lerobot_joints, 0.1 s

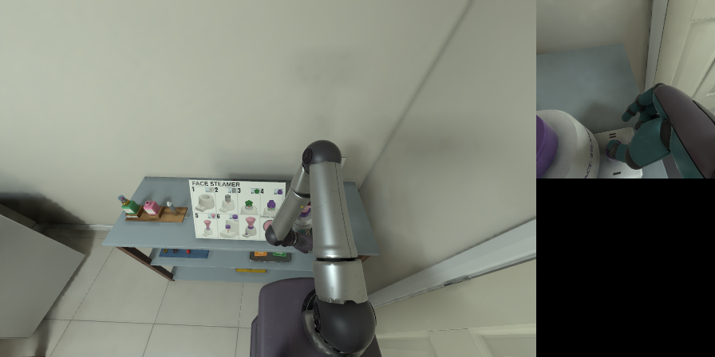R joints -2 68 23 121 87 -70 62, 387 -31 52, 56 -26 -79, -49 -87 -6, 20, tips 20 22 124, 16 72 126, 6 43 74, -10 40 66, -22 39 60. Torso joints 790. Base. Head 0 49. Camera 19 155 873, 66 0 -75, 0 -100 0
{"j1.pos": -1.8, "j2.pos": 67.9, "j3.pos": 23.1, "j4.pos": 120.9, "j5.pos": 86.9, "j6.pos": -69.7, "j7.pos": 62.3, "grip.pos": 21, "thumb_x.pos": 20.2, "thumb_y.pos": 22.5, "thumb_z.pos": 124.1, "index_x.pos": 15.6, "index_y.pos": 71.5, "index_z.pos": 125.6, "middle_x.pos": 6.4, "middle_y.pos": 43.5, "middle_z.pos": 73.7, "ring_x.pos": -10.1, "ring_y.pos": 40.0, "ring_z.pos": 65.6, "little_x.pos": -21.7, "little_y.pos": 38.9, "little_z.pos": 59.6, "t1.pos": 789.9, "forward.pos": 0.0, "left.pos": 0.0, "turn_left.pos": 0.0, "pan.pos": 0.0, "tilt.pos": 48.6}

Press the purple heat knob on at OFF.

{"j1.pos": -2.0, "j2.pos": 69.8, "j3.pos": 22.3, "j4.pos": 119.2, "j5.pos": 86.4, "j6.pos": -69.3, "j7.pos": 62.1, "grip.pos": 21, "thumb_x.pos": 13.3, "thumb_y.pos": 22.5, "thumb_z.pos": 124.6, "index_x.pos": 15.5, "index_y.pos": 71.4, "index_z.pos": 125.5, "middle_x.pos": 6.4, "middle_y.pos": 43.5, "middle_z.pos": 73.5, "ring_x.pos": -10.2, "ring_y.pos": 39.9, "ring_z.pos": 65.4, "little_x.pos": -21.1, "little_y.pos": 39.1, "little_z.pos": 59.1, "t1.pos": 789.1, "forward.pos": 0.1, "left.pos": 0.1, "turn_left.pos": 0.0, "pan.pos": -0.1, "tilt.pos": 48.7}
